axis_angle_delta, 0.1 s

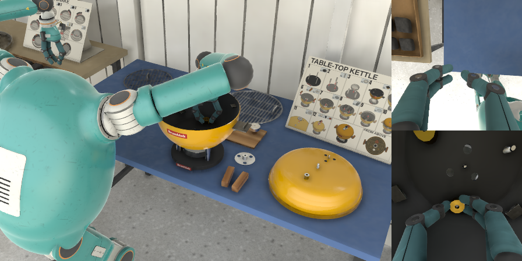R 475 -268 119, 1 0 -100, -25 97 -1, 18, tips 0 -20 145, 12 12 145, -12 18 146. L 370 368 251, 0 -1 -100, 2 -100 1, 14, tips 0 16 145, 12 -15 146, -12 -15 146. Base. Camera -687 -913 987, 71 42 -57, 51 -86 -1

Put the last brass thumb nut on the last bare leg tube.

right position: 0.1 0.3 0.0; rotation: 0.02 -0.02 -1.00 26.5; gripper: 0.3; thumb: 0.0 1.4 -0.5; index: 0.0 -0.9 -0.3; middle: 0.0 -1.0 -0.4
left position: 0.0 0.0 0.0; gripper: 1.5; thumb: 0.0 0.0 0.0; index: 0.0 0.0 0.0; middle: 0.0 0.0 0.0
base: 0.0 0.0 0.0
